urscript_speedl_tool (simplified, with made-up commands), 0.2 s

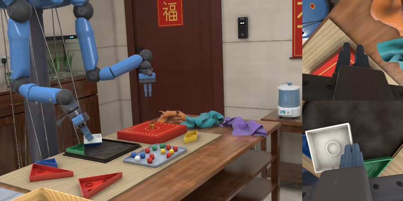R -317 484 1815, 42 90 8, 18 0 -98, 2. L -40 375 2310, 0 100 1, 100 0 2, 13. Base. Camera 1386, -1 18 98, 100 6 0

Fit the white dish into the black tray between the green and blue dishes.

right: speedl(in_tool([-0.011, 0.001, 0.026, 0.01, 0.04, 0.00]), a=5)
right: rq_move(255)
left: speedl(in_tool([0.000, 0.000, 0.000, 0.00, 0.00, 0.00]), a=5)
left: rq_move(219)
set_base([0.000, 0.000, 0.00])
